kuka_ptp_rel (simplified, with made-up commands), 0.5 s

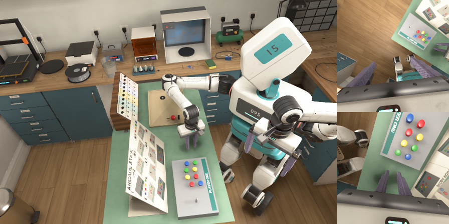R joints 92 53 -82 123 -85 97 6, 375 -203 923, 1 1 -100, 90 -43 1, 29. L joints 157 24 -128 77 -33 104 -140, 404 176 1224, 0 0 -100, 0 -100 0, 128. Torso joints 307. Base. Camera 924 288 1951, -45 -53 -72, -71 70 -7

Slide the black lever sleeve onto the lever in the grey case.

R: PTP_REL {A1 -1.96, A2 24.42, A3 3.88, A4 11.71, A5 2.31, A6 1.22, A7 -32.41}
